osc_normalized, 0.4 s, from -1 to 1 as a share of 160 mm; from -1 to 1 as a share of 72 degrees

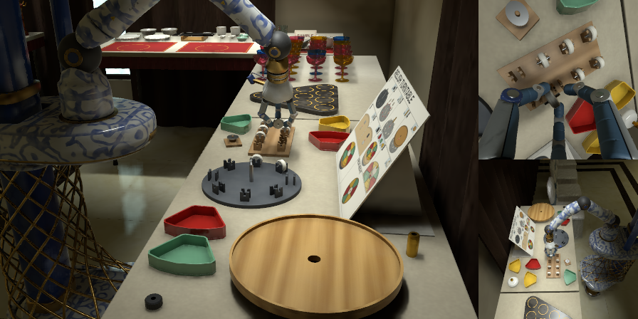R 569 177 87, -2 34 -94, 83 53 17, 30, tips 0 -24 147, 16 9 145, -22 14 146. Base. Camera 715 -1252 574, -17 90 -39, 98 17 -2

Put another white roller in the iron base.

[-0.344, -0.561, 0.063, 0.001, -0.001, 0.265, 0.80, 0.000, 0.017, -0.006, -0.021, -0.007, -0.007, 0.018, -0.014, -0.008, 0.000, 0.000, 0.000]
